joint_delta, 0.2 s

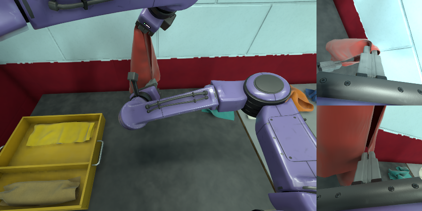R joints 96 11 77 106 -27 135 27, 556 -6 240, 92 -29 -27, -12 -86 50, 2. L joints 150 -3 55 75 -43 -95 -25, 579 14 447, 67 33 -66, 72 -51 48, 2. Torso joints 731. Base. Head -3 52. Camera 126 -4 641, 62 -3 -78, -5 -100 0

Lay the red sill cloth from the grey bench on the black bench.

R489521520514509478505502 L500520506519486515481501 B500500500 E500500
